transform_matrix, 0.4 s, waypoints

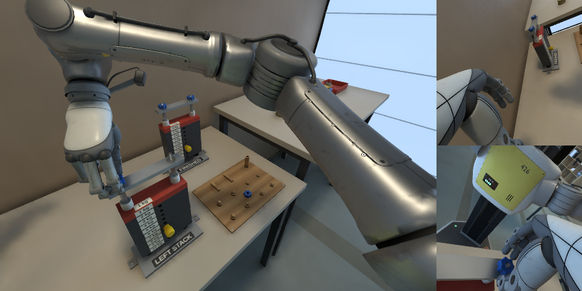R 432 133 304, 0 2 -100, -100 -4 0, 34, tips 14 25 134, 26 75 136, 7 76 135, -11 43 71. L 535 419 372, -1 0 -100, -91 42 1, 62, tips 12 -12 134, 26 -90 135, 7 -90 135, -11 -43 71. Base. Head -11 36. Camera 141 -14 573, 79 -16 -59, -19 -98 0
right matrix: 0.037 -0.999 -0.002 0.432 -0.999 -0.037 0.022 0.133 -0.022 0.002 -1.000 0.304; gripper: 0.034; thumb: 0.014 0.025 0.134; index: 0.026 0.075 0.136; middle: 0.007 0.076 0.135; ring: -0.011 0.043 0.071
left matrix: -0.423 -0.906 -0.008 0.535 -0.906 0.423 -0.003 0.419 0.006 0.006 -1.000 0.372; gripper: 0.062; thumb: 0.012 -0.012 0.134; index: 0.026 -0.090 0.135; middle: 0.007 -0.090 0.135; ring: -0.011 -0.043 0.071
base: 0.000 0.000 0.000
head: -0.191 0.625

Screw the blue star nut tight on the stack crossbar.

right matrix: 0.399 -0.917 -0.004 0.430 -0.917 -0.399 0.009 0.135 -0.010 0.000 -1.000 0.304; middle: 0.006 0.076 0.135; ring: -0.011 0.044 0.071
left gripper: 0.061; middle: 0.007 -0.091 0.135
